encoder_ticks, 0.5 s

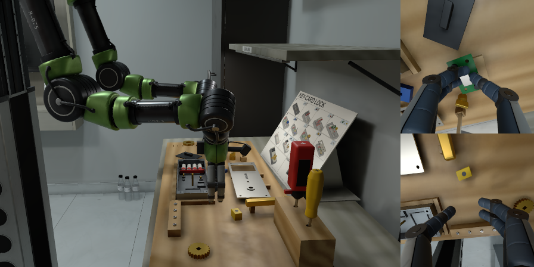R joints 16 11 83 40 -101 82, 519 -271 92, 0 1 -100, -5 -100 -1, 39, tips 0 -29 146, 12 27 147, -12 27 147. L joints -10 11 76 -39 -78 -99, 557 205 55, 0 0 -100, 42 91 0, 4, tips 0 12 144, 12 -5 145, -12 -14 147. Torso joints 802. Base. Camera 439 -1056 465, 5 96 -27, 100 -5 0
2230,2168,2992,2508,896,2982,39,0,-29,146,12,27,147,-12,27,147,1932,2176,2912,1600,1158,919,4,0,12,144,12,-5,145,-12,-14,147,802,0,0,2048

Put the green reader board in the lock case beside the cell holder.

2230,2168,2991,2508,896,2982,39,0,-29,146,12,26,147,-12,27,147,1726,2148,2992,1600,996,1040,0,0,-1,138,12,3,142,-12,0,141,802,0,0,2048
